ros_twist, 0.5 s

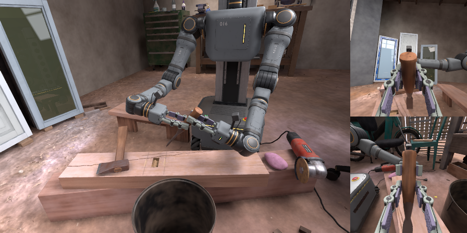R 534 -120 396, -3 97 -26, 100 1 -8, 31. L 537 -86 424, 5 -90 44, -100 -1 9, 31. Camera 1164 88 741, -84 -33 -43, -34 94 -5

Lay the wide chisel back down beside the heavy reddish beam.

right_twist: {linear: {x: 0.000, y: 0.000, z: 0.000}, angular: {x: 0.00, y: 0.00, z: 0.00}}
right_gripper: {position: 0.000}
left_twist: {linear: {x: 0.001, y: 0.000, z: -0.001}, angular: {x: 0.01, y: 0.00, z: 0.00}}
left_gripper: {position: 0.058}
